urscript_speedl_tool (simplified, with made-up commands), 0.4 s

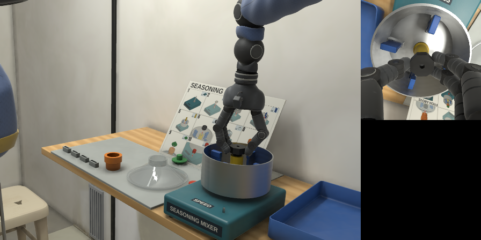R 176 336 1037, -1 100 2, -90 -2 43, 34, tips 0 -28 176, 15 29 178, -15 28 178. Base. Camera 523, 1 25 97, 100 -5 0

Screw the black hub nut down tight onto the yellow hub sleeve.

speedl(in_tool([0.004, 0.002, 0.000, 0.01, -0.03, 1.77]), a=5)
rq_move(223)
set_thumb([0.000, 0.000, 0.000])
set_index([0.000, 0.000, 0.000])
set_middle([0.000, 0.000, 0.000])
set_base([0.000, 0.000, 0.000])
